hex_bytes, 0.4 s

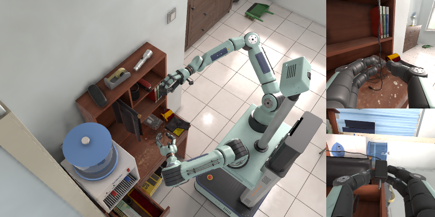R -10 1348 997, -74 -1 -67, 0 -100 0, 27, tips 0 -26 176, 15 24 177, -15 23 177. L -26 1795 910, -24 26 94, 97 0 25, 25, tips 0 25 176, 15 -24 178, -15 -21 178. Camera 2614, -1 84 54, 100 2 0

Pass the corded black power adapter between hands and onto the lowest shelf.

800800800800800800EBA800800800800800800800800800800800800800800800E9E8007C480080083A800800848801
